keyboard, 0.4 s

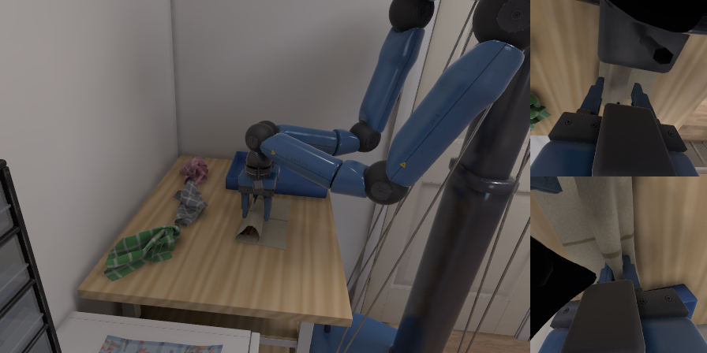R 23 554 948, 0 100 -1, -98 0 17, 18. L 9 526 831, 1 100 -1, 98 -1 -17, 51. Base. Camera 583, 3 44 90, 100 -6 0

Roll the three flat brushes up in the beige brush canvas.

R> x3 L> d2 f21
